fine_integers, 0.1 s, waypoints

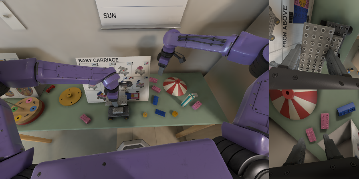R 550 -241 156, -1 0 -100, -81 58 1, 46. L 413 68 85, 0 2 -100, -100 7 0, 63. Base. Camera 121 -10 618, 55 -7 -83, -12 -99 0
55002,-24102,15564,14294,-27913,-73,4630,41258,6849,8536,-21424,22867,218,6294,0,0,0

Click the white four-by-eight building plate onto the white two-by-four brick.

57640,-23768,13642,14461,-27860,27,4630,41377,6411,7686,-21450,22870,95,5169,10,-1,6
